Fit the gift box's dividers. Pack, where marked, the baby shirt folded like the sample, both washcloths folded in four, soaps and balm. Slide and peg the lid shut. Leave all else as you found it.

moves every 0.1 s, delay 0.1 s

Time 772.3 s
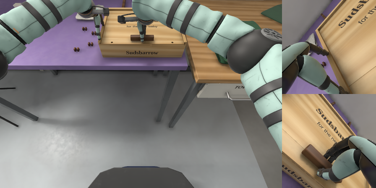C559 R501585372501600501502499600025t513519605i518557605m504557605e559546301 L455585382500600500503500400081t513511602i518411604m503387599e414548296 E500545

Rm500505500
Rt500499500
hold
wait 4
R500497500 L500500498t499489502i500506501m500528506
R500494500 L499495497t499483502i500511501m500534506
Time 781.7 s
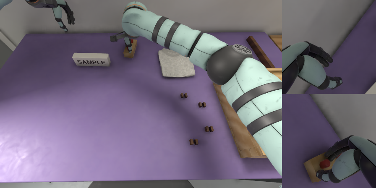C559 R486598369500600500474500597031t513518604i518562605m504562605e551555299 L430571369500600500483500402035t513484604i517436605m503437605e391543282 E500545

R501497498t500504500i500496500m500495500
R501496498
Rt500504500i500496500
Rt500504500i500496500m500495500
Ri500496500m500495500
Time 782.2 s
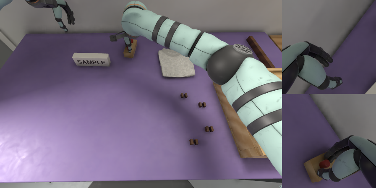C559 R486598369500600500474500597022t513522604i518557605m504557605e551554299 L430572369500600499483500402035t513484604i517436605m503437605e391543282 E500545

Rt500503500i500496500
Rt500503500i500496500m500495500
Rt500504500i500496500m500495500
Rt500504500i500495500m500495500
Rt500504500i500495500m500495500
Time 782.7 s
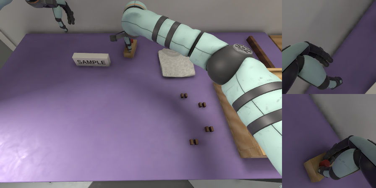C559 R486598369500600500474500597012t513526604i518551605m504549605e551554299 L430572369500600500483500402035t513484604i517436605m503437605e391543282 E500545

Rt500501500i500499500m499500500
Rt500508497i500496498m500498498
Rt501516494i499491496m500496497
Rt502520492i499488495m500494497
Rt501515495i499490496m500495498
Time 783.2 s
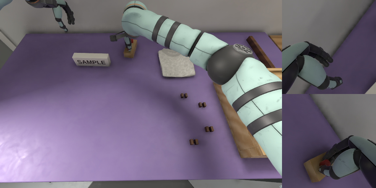C559 R486598369500600500474500597008t513528604i518550605m503549605e551554299 L430572369500600500483500402035t513484604i517436605m503437605e391543282 E500545

Rt501511496i500492497m500496498
hold
hold
R501497498
R501495498
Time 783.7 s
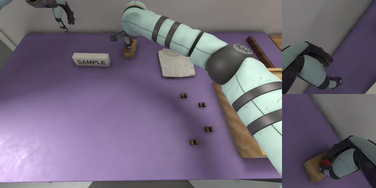C559 R486597369500600500474500597008t513528604i518550605m503548604e551554299 L430572369500600500483500402035t513484604i517436605m503437605e391543282 E500545

R502493499
R502492499
R501492498
R501492498
R501492498
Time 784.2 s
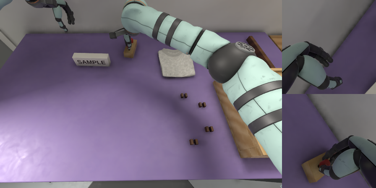C559 R486595369500600500474500597008t513528604i518550605m503548604e551553299 L430572369500600500483500402035t513484604i517436605m503437605e391543282 E500545

R501493498
R501493499
R501492499
R501492498
R501493498
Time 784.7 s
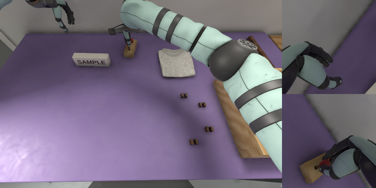C559 R486591369500600500474500597008t513528604i518550605m503548604e551551300 L430572369500600500483500402035t513484604i517436605m503437605e391543282 E500545

R501493498
R502492499
R502493499
R501496498
hold
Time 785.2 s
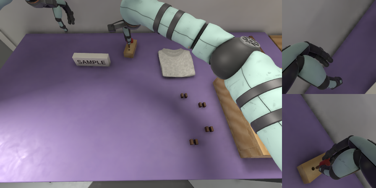C559 R486589369500600500474500597008t513528604i518550605m503548604e551550300 L430572369500600500483500402035t513484604i517436605m503437605e391543282 E500545

R501498498
hold
R502497498 L502499499t500498500i500502500m500502500
R506496498 L506500500t500496500m500501500
R510493497 L511500502t500499500m500502500
R515490496e514495501 L517501504t500496500i500503500
R520488495 L521503505t501490498i500507499m500504499
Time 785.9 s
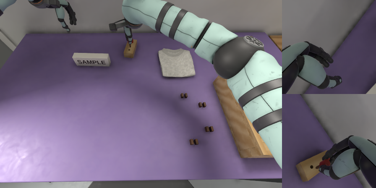C559 R489587369500600500474500597008t513528604i518550605m503548604e556549300 L433572370500600499483499402032t513482604i517438605m503438605e394543285 E500545

R523486493 L524504506500501500500t500501500i501500500m500500501
R523486491 L527504506i500498500m500499500
R523487487t500512496i499490497m501496499 L527505507
R523489484t500514495i499489496 L527505507501501500500
R521491481t501516494i499488495m501495498 L527504507
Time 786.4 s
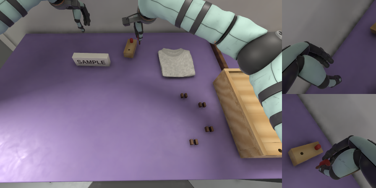C559 R501580364500600501474499597008t513528604i518550605m503548605e570547299 L446576374500600499481499402031t513482604i518439605m503438605e403545291 E500545

R520492480t501517494i499487495 L527504507
R520492479t502517494m500494497 L527505507
R520492479 L527505507501501500500
R520492479 L526504506
R519492480 L526505506
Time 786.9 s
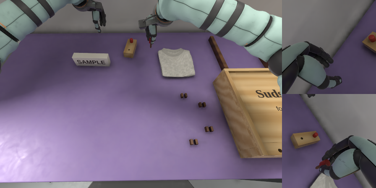C559 R511577353500600501474499597007t512529604i519549605m503548605e585545295 L461579379500600500480500402032t513483604i517438605m503438605e415547296 E500545

R519493480 L526505507
R519493479 L526506506500501500500
R519492479 L526508504
R519492480 L525509502
R519492480 L524510500
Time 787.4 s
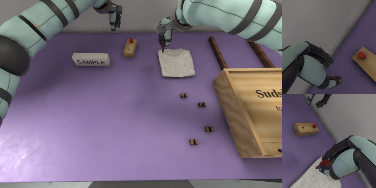C559 R522573342499600501474499597007t512529604i519549605m503548605e597542289 L475584383500600499479499402032t513483604i517438605m503438605e429548300 E500545

R518492480 L523512499501500500500
R517493481 L522512499
R515494483 L519510498
R511495487 L514507498
R507496491t503514495i498489495m501495498 L509504498
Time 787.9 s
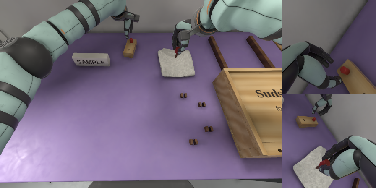C559 R531570333499600500474499597007t512529604i519549605m503548605e606539282 L487591383500600500479500402032t513483604i517438605m503438605e438551301 E500545

Rt502511496i498491496m501496498 L504501498
hold
R499498499i499491497m501497499
Ri500492497
hold
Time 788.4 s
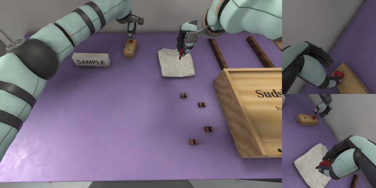C559 R533570331500600500474500597009t513528604i517550605m504548605e608538281 L489592383500600500479500402032t513483604i517438605m503438605e439551301 E500545

hold
R498498500 L498498498
R497498500 L497498498
hold
hold
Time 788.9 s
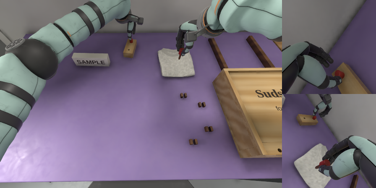C559 R532570331500600500474500597008t513528604i518550605m504548605e607538281 L489592383500600500479500402032t513483604i517438605m503438605e439551301 E500545

hold
L499502497
L499506497
L498507498
L498507498
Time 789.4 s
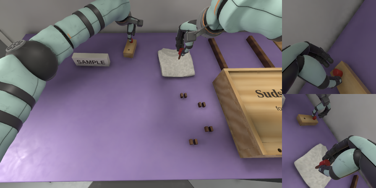C559 R532570331500600500474500597008t513528604i518550605m504548605e607538281 L488594383500600500479500402032t513483604i517438605m503438605e438553300 E500545

L499507498
L499506498
hold
hold
hold
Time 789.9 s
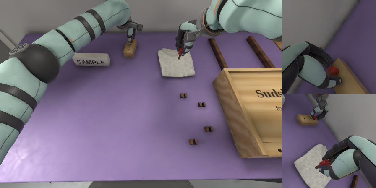C559 R532570331500600500474500597008t513528604i518550605m504548605e607538281 L488597383500600500479500402032t513483604i517438605m503438605e438554300 E500545

Lt500495500i500504500m500504500
L499499498
Lm500504500
Lt500496500i500504500m500504500
Lt500497500i500504500m500504500
Lt500497500m500504500
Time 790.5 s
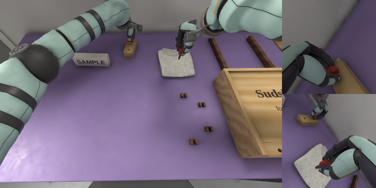C559 R532570331500600500474500597008t513528604i518550605m504548605e607538281 L488598383500600500479500402020t513477604i517444605m503444605e438554300 E500545

Lt500497500i500504500m500504500
Lt500497500i500504500m500504500
Lt500496500i500504500m500504500
Lt500496500i500504500m500504500
Lt500501500i500499500m500504500
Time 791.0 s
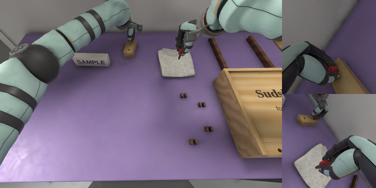C559 R532570331500600500474500597008t513528604i518550605m504548605e607538281 L488597383500600500479500402012t513473605i517449605m503450605e438554300 E500545

Li500499500m500505500
Lt500495499i500503499m500501500
Lt501486496i500508498m500501499
Li500508498
Lt501489497m501502498
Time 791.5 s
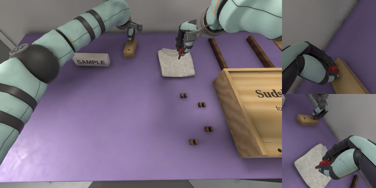C559 R532570331500600500474500597008t513528604i518550605m504548605e607538281 L488597383500600500479500402009t513472604i518449605m503451605e438554300 E500545

Lt501489496i499508497m501504498
Lt501487496i499510497
hold
Li499510496m500505498
Lt502486495
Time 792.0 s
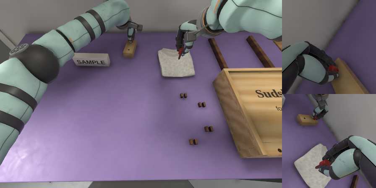C559 R532570331500600500474500597008t513528604i518550605m504548605e607538281 L488597383500600500479500402008t513471604i518450605m504451605e438554300 E500545

L499497498
L499494498t502485494i500510496
L500492498i500511496
L500493498t502484494
L499493498
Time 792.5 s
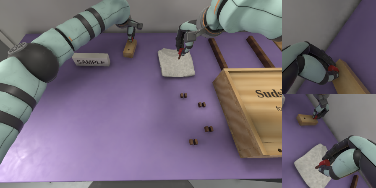C559 R532570331500600500474500597008t513528604i518550605m504548605e607538281 L488596383500600500479500402008t513471604i518450605m503451605e438553300 E500545

L499492498
L499492498i499512496m500505498
L499492498t502483494
L499492498i499513495m500506497
L499493498t502482493e504494501
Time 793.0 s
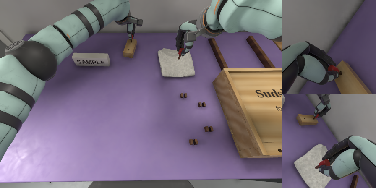C559 R532570331500600500474500597008t513528604i518550605m504548605e607538281 L488592383500600500479500402008t513471604i518450605m503451605e438552300 E500545

Rt501511497i499491497m500496498 L499493498m501506497e504494501
L499492498
L499493499
L499493499
L500493498
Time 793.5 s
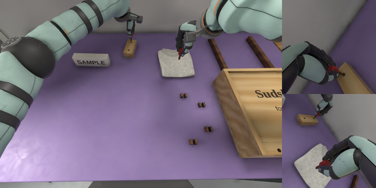C559 R532570332500600500474500597009t513527604i517550605m504548605e607538282 L488590383500600500479500402008t513471604i518450605m504451605e438550301 E500545

hold
hold
L499498497
L498494495
L497488492
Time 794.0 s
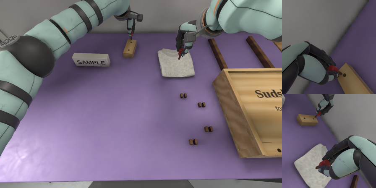C559 R532570332500600500474500597009t513527604i517550605m504548605e607538281 L488588383500600500479500402008t513471604i518450605m504451605e437549301 E500545

L496483488
L494480484
L492481478
L490484473
R499498499 L488488470
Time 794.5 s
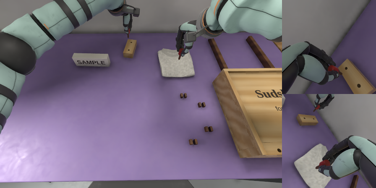C559 R532570332500600500474500597009t513527604i517550605m504548605e607538281 L485579373500600501479501402008t513471604i518450605m504451605e425546299 E500545

L487491470
L487492469
L487492469
L487493469e477493491
L487493470
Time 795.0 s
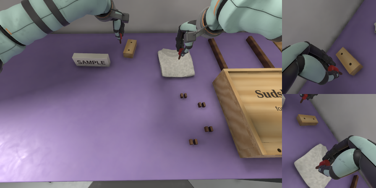C559 R532570332500600500474500597009t513527604i517550605m504548605e607538282 L478576357500600501479501402008t513471604i518450605m504451605e410544295 E500545

L488492469
L488493469
L487493470
L487492470
L488492472
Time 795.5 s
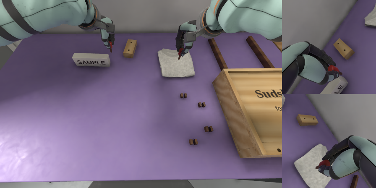C559 R532570332500600500474500597009t513527604i517550605m504548605e607538282 L471572341500600501479501402008t513471604i518450605m504451605e398540288 E500545

L490494475
L492495480
L495496486
L497497493t503482493i499514494
hold
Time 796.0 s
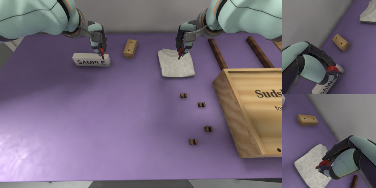C559 R532570332500600500474500597009t513527604i517550605m504548605e607538282 L467570332500600500479500402008t513471604i518450605m504451605e392537284 E500545

hold
hold
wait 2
L501498499
hold
hold
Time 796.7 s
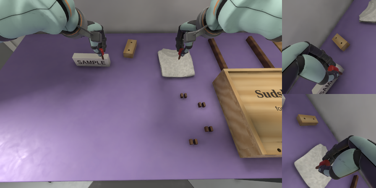C559 R532570332500600500474500597009t513527604i517550605m504548605e607538282 L467570332500600500479500402008t513471604i518450605m504451605e392537283 E500545

hold
B499499500
B496494500
L501498499 B493487500
B489481501
B484474501
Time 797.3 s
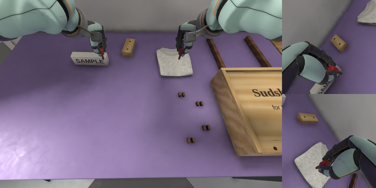C559 R533570331500600500474500597009t513527604i517550605m504548605e608538281 L468570332500600500479500402008t513471604i518450605m504451605e393537283 E500545

B480468500
B478463500
B475458501
B472453501
B469450501
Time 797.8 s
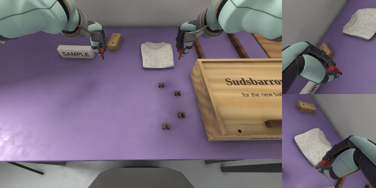C559 R532570332500600500474500597009t513527604i517550605m504548605e608538281 L467570332500600500479500402008t513471604i518450605m504451605e393537283 E500545

B467447501
Rt500512496m500497499 B466443501
B465441501
B464440501
B464440501
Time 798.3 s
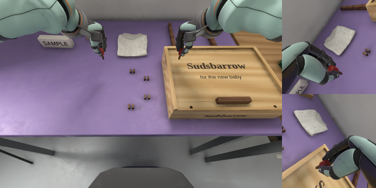C559 R532570332500600500474500597009t513528604i517550605m504548605e607538282 L467570332500600500479500402008t513471604i518450605m504451605e392537284 E500545

B464441501
B465442501
B466443501
B467446500
B469449500
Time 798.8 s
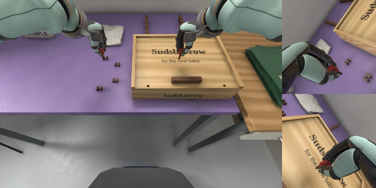C559 R532570332500600500474500597009t513528604i517550605m504548605e607538282 L467570332500600500479500402008t513471604i518450605m504451605e392537284 E500545

B472453501
B474457501
B477462501
B481468501
B484473500
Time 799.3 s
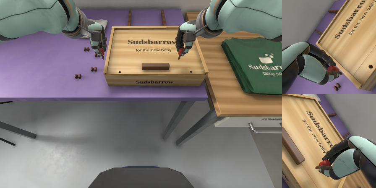C559 R532570332499600500474500597009t513528604i517550605m504548605e606539282 L467570332500600500479500402008t513471604i518450605m504451605e391537284 E500545

B487480500
B491486500
B496493500
hold
hold
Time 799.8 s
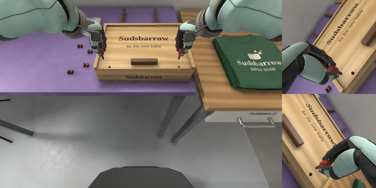C559 R532570332499600500474500597009t513528604i517550605m504548605e606538283 L467570332500600500479500402008t513471604i518450605m504451605e392537284 E500545

Lt504482493m500505498
hold
hold
hold
hold
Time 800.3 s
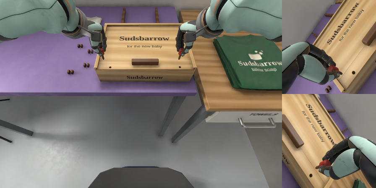C559 R532570332500600500474500597009t513528604i517550605m504548605e607538282 L467570332500600500479500402007t514471604i518450605m503452604e392537284 E500545

hold
hold
hold
R501500498 L501500498
R502501499 L502501498
R503503499 L503503499
